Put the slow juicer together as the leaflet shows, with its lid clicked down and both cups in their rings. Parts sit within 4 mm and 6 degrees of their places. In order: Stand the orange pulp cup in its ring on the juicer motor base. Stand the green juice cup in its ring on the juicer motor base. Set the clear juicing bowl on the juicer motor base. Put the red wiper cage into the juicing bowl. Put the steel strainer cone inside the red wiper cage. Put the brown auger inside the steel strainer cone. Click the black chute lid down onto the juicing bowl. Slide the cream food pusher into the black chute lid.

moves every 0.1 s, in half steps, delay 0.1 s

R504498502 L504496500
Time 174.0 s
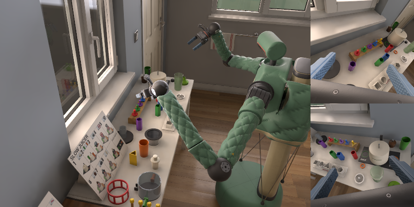C533 R569705769422560481476500597110e669764841 L488714615465557574587490549110e581755502

R504496502 L504494500
R504488502e495496497 L504488500e498482499
R504480502e496486498 L504480502e498474499
R504472500e497478496 L504470502e498464499
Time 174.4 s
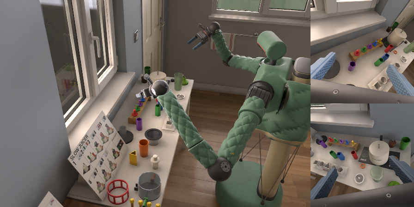C533 R569703769422560481476500597110e669764841 L488713615465557575587490549110e581755502

R504466500e497472496 L504464500e498458499
R504456502e495464497 L504456500e498452499
R502448501e492456498 L504448500e496444498
R502448501e492456498 L504446500e496440498
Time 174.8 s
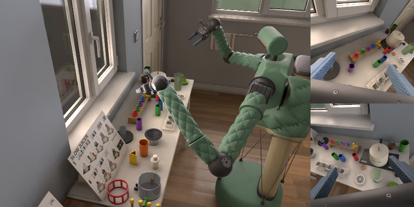C533 R569695769422560481477500597110e669757841 L488705615465557575587490549110e581747502

R504448502e493456497 L502446501e496440498
R504450500e495458497 L504450502e496442498
R504454500e496460498 L504454500e498446499
R504456502e496462498 L504456500e498450499
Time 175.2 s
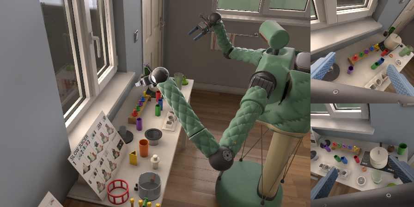C533 R569685769422560481476500597110e668746841 L488695615465557575587490549110e581737502

R504454502e495462497 L504452500e498446499
R504458500e497464496 L504456500e498448499
R504456500e497462496 L504454502e498448499
R504452502e496460498 L504452502e498446499
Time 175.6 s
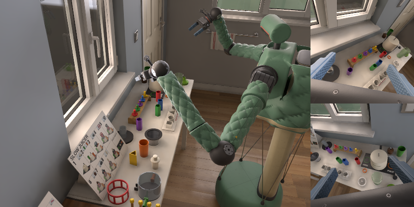C533 R569676769422560481476500597110e668737841 L488686615465557575587490549110e581728502

R504452502e495458497 L506450501e496444498
R504454502e495462497 L506454501e498446499
R504456500e495462497 L504454500e498446499
R504454500e495462497 L504454500e498446499
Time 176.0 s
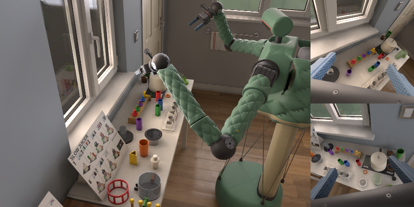C533 R569666769422560481477500597110e668728841 L488676615465557575587490549110e581718502

R504456502e495462497 L504454500e498446499
R504456502e496464498 L504456502e498448499
R504456502e496462498 L504456502e498448499
R504456502e495462497 L504454500e498448499
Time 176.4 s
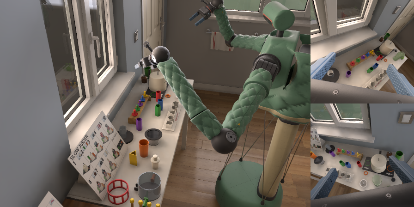C533 R569657769422560481476500597110e669719841 L488667615465557575587490549110e581709502

R504456500e495462497 L504454500e498446499
R504456500e495462497 L506454501e498446499
R504458502e495464496 L506458501e498448499
R504454502e495462497 L504454500e496446498
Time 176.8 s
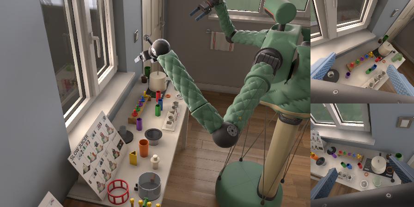C533 R569648769422560481477500597110e669709841 L488658615465557575587490549110e581700502

R504456502e495464497 L504456502e496448498
R504458502e495464497 L504456502e496446498
R504460500e495466496 L506458501e498450499
R504456500e495464496 L506456501e498448499
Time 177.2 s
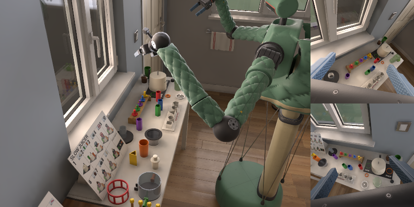C533 R569640769422560481477500597110e669701841 L487649615465557575587490549110e581692502

R504462500e500466496 L506462501e498452499
R504470502e502472496 L504468500e498458499
R504476502e497482496 L504476502e497466501
R504484502e495492497 L504484502
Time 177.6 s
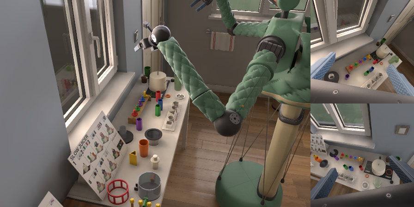C533 R569633769422560481476500597110e670693841 L488642615465557575587490549110e581684502

hold
R504496502
hold
hold
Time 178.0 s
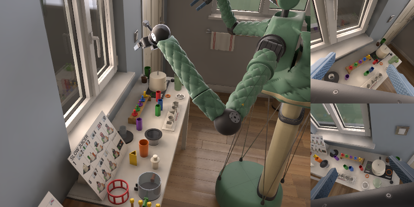C533 R569632769422560481476500597110e670691841 L487641615465557575587490549110e581682502

L506496501
B501502501
B502506504
B503511507
B504517510
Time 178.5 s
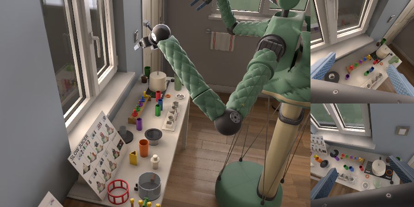C533 R568632768422560481476500597110e668691840 L487641613464557574587490549110e581683501

B505522513
B507527516
B508532519
B508536522
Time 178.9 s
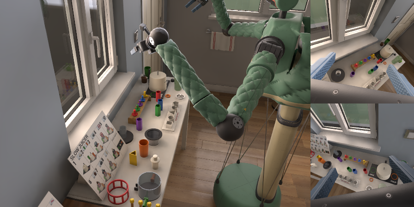C533 R557632756423560478472500596110e654691831 L483641598461557573585490552110e581683489

B509540525
B511543526
B511546528
B512550530
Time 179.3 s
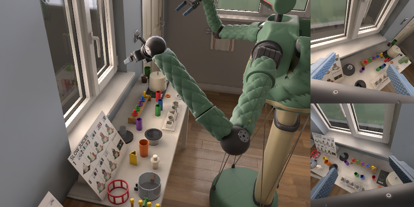C533 R540632732425560473466500594110e631691815 L476641570456557570581490558110e582683469

B512552531
B513554533
B512554533
B513556534
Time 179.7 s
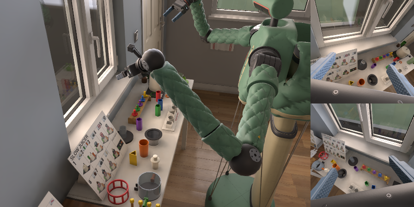C533 R519632700428560466457500590110e602691791 L470641532450557566575490565110e586683441

B513556534
B513555534
B513555533
B512553532
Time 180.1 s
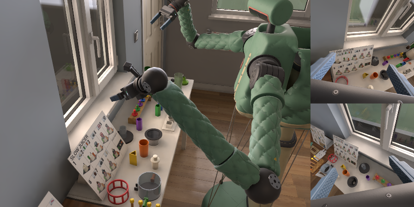C533 R499632662432560459448500585110e573691761 L469641490444557560568490573110e592683412

B511551531
B512550531
B511547529
B510543526
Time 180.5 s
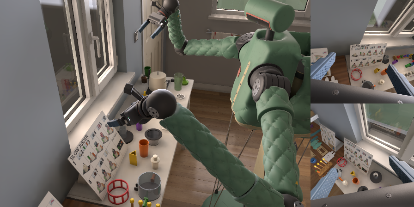C533 R485631626436560452440500580110e550691731 L471641452438557555561490579110e601683385

B509539524
B509535521
B508531519
B506526516
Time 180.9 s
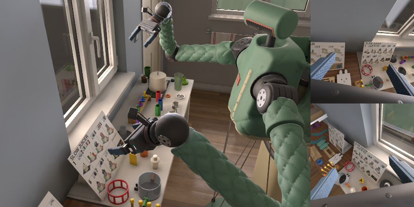C533 R477631596439560448435500576110e533691707 L475641422434556550555490583110e610682365

B505522514
B504517510
B503511507
B502506503
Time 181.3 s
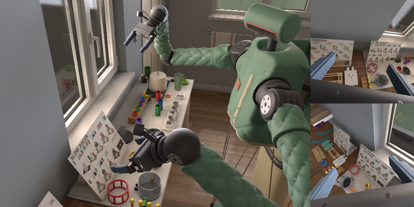C533 R473632580442560445431500573110e525691693 L478641405432556547551490585110e616682354

hold
hold
hold
hold
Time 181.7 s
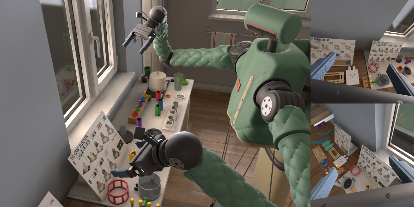C533 R472632578442560445431500572110e524691691 L479641404432557547551490585110e616682352

hold
hold
hold
hold
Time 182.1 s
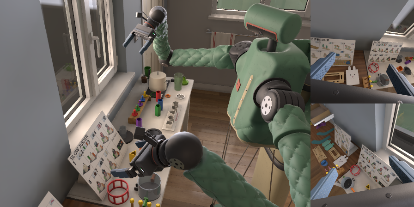C533 R472632577442560445431500572110e523691690 L479641403432557547551490585110e616683352

hold
R506528505501502498466 L505496504
R508560502504502495500
R511588501505504494500
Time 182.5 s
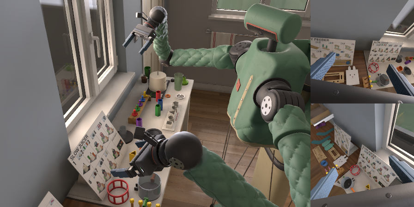C533 R472634577442560446431500573107e524692691 L479641403432557547551490585110e616682352

R513602502505504494500
R513612504506504492500
R513610504508504493500
R513614504508504493500
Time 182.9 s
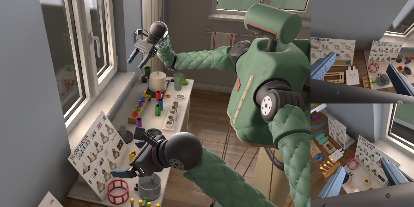C533 R474655577444566450434500575076e533702695 L479641403432557547551490585110e616683352

R513612504506504492500
R513612504506506492500e543552503
R512612503506506492500
R512610503506504492500
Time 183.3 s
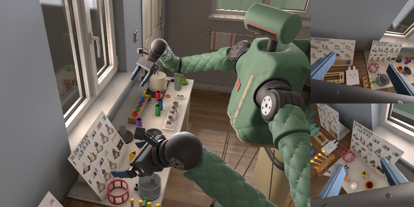C533 R476680578446571456436500577076e544712699 L479641403432557547551490585110e616683352

R513612504507504490500
R513614504507506490500
R514612502506506492500
R514612502506504492500
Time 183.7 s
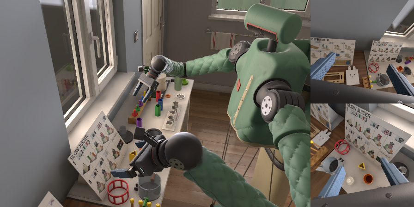C533 R478705578449577461439500579076e554721700 L479641403432557547551490585110e616683352

R513612504506504492500
R512614503506504492500
R513614504506506492500
R514612502506506492500
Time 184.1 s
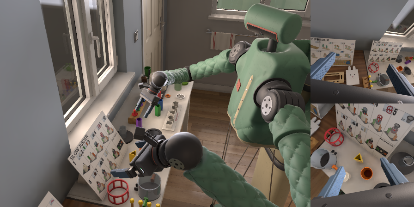C533 R481729578453582466442500581076e563728701 L479641403432557547551490585110e616682352

R514612502507506490500
R512608503504504491500
R512608503504504491500
R512588503505504494500
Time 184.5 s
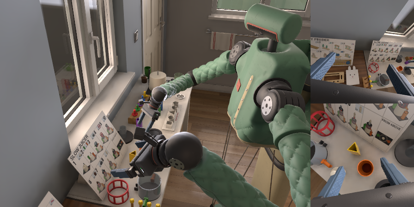C533 R483754578457586472445500583076e571735699 L479641403432557547551490585110e616682352

R508562502504504495500
R505534503
hold
hold
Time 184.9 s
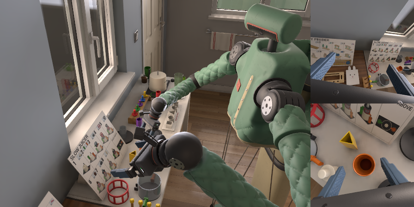C533 R485769578460588475447500585076e575739697 L479641403432557547551490585110e616682352

hold
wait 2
R503496504
hold
R503496504
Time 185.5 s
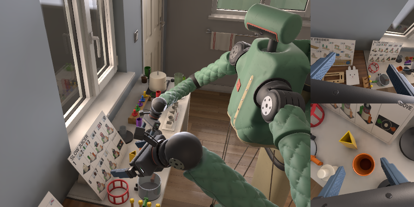C533 R485769578460588475447500585076e575739697 L479641403432557547551490585110e616682352

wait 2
R496516498
R492536494
R494548495498500499500
R496550498
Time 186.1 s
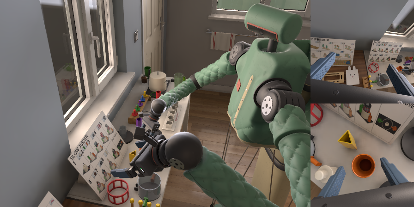C533 R484772578460588475447500585076e575741696 L479641403432557547551490585110e616682352

R497548501
R498540499
R500524500
hold
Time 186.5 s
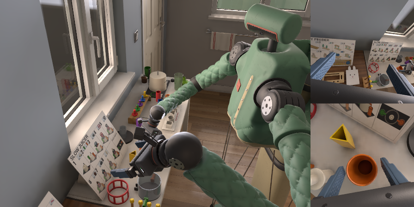C533 R483783577461588475447500585076e577744694 L479641403432557547551490585110e616682352

hold
R502496501500500500477
hold
hold
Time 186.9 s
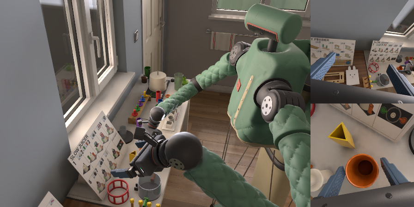C533 R483784577461588475447500585073e578744693 L479641403432557547551490585110e616682352

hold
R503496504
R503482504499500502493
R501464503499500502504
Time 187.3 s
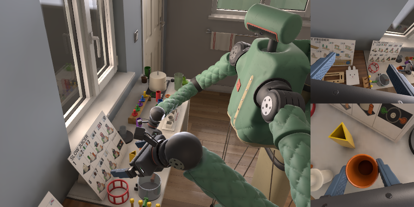C533 R483784577461588475447501585059e578744694 L479641403432557547551490585110e616682352

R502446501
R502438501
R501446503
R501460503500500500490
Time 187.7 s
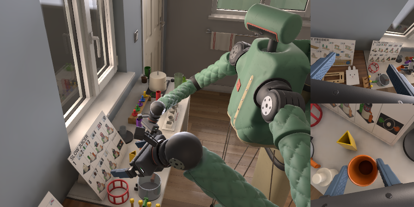C533 R483772577460588474447500585060e575742695 L479641403432557547551490585110e616682352

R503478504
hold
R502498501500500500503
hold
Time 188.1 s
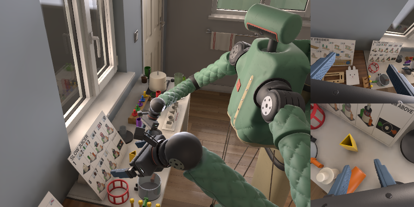C533 R483769577460588475447500585050e574740695 L479641403432557547551490585110e616682352

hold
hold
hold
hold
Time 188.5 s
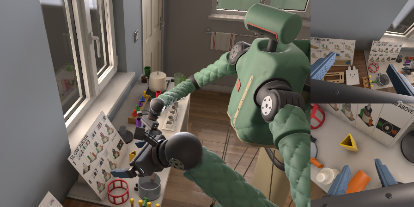C533 R482769577460588475447500585053e573741695 L479641403432557547551490585110e616682352

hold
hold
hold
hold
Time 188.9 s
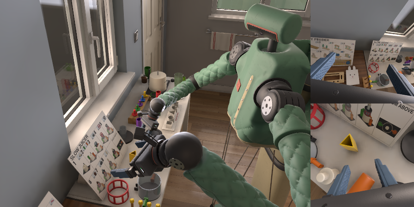C533 R482769577460588475447500585053e573741695 L479641403432557547551490585110e616682352

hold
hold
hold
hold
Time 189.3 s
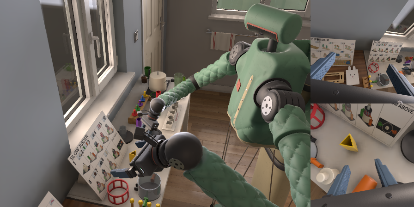C533 R482769577460588475447500585053e573741695 L479641403432557547551490585110e616682352

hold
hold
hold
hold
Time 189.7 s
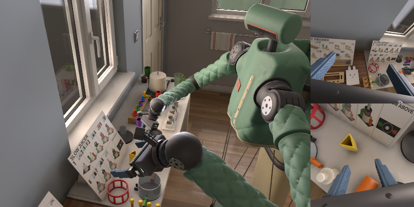C533 R482769577460588475447500585053e573741695 L479641403432557547551490585110e616682352

hold
R513490504501508498522
R526484506502518496500
R539482507503528495500
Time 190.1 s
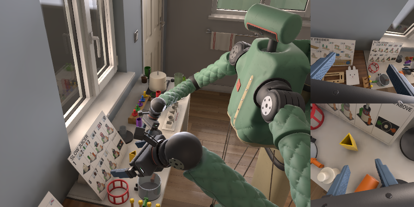C533 R484768577460589477450500587065e574741695 L479641403432557547551490585110e616682352

R549484508503534493500
R554490508503534493500
R556498509503536493500
R555508511502536492500
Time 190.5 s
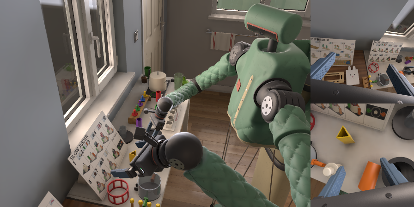C533 R494766579460591488472500596075e577745692 L479641403432557547551490585110e616682352

R553516510502536492500
R551524509502536492500e514518485
R548530507500536491500e500504496
R543534507500534491500e493496501
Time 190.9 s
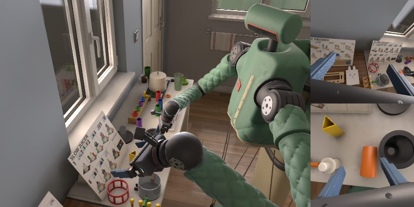C533 R505770580464593500499500600075e582750688 L479641403432557547551490585110e616682352

R540536508499532493500e493498501
R534530507499528493500e494498499
R524522505500520496500e494502495
R513510502501512498500e494502495
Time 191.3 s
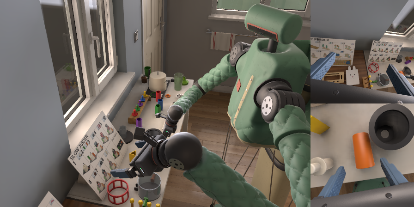C533 R512777582470595506522500598075e582749690 L479641403432557547551490585110e616682352

hold
hold
hold
R501520503e488490507
R500542504e481480516
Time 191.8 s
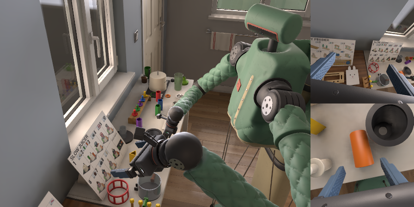C533 R513778581470595508525500597075e582749690 L479641403432557547551490585110e616682352

R500552504e490488511
R498550504
R501548503
R501548503
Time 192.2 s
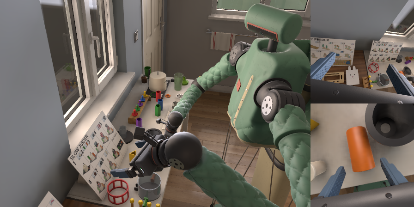C533 R513788582470595508525500597075e581747692 L479641403432557547551490585110e616682352

R501542503
R499538502
R502522501
R502508501
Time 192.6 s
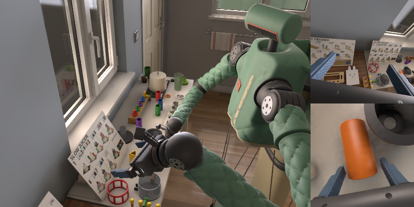C533 R513798582470595508525500597075e584748691 L479641403432557547551490585110e616682352

hold
R502496501499500502477
hold
hold
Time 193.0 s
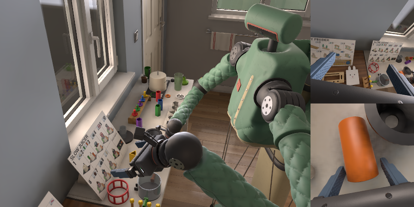C533 R513799582470595508525500597075e584749691 L479641403432557547551490585110e616682352

hold
hold
hold
R501496503500500500493
R501482503
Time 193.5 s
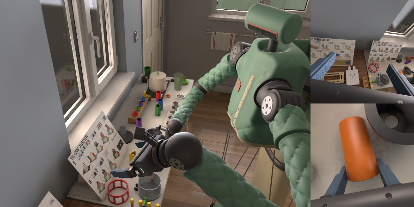C533 R513799582470595508525500597058e584749691 L479641403432557547551490585110e616682352

R501464503500500500504
R501448503
R501440503
R499446502
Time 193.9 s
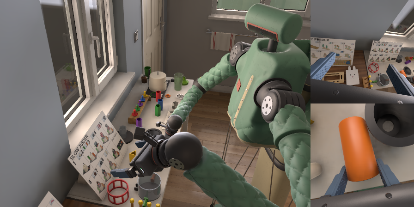C533 R512791582470595508525500597058e583748692 L479641403432557547551490585110e616682352

R499458502
R501478503
hold
hold
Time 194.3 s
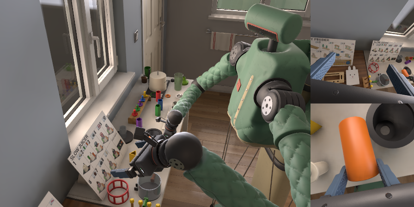C533 R512784582470595508525500597058e580746692 L479641403432557547551490585110e616682352

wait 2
R502490501496506494500e484500492
R502482501495514487500e468492493
R500474500493520481500e454484494
R500470500492524479500e451480496
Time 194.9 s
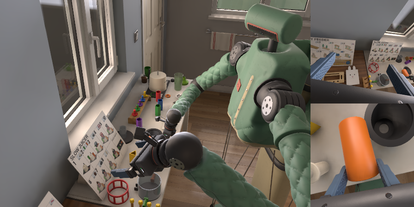C533 R512783582475597507530500596058e578745692 L479641403432557547551490585110e616682352

R500470500491526478500e452478499
R501468498489526477500e455476501
R500468496486526478500e462476502
R500466496485528480500e475488497
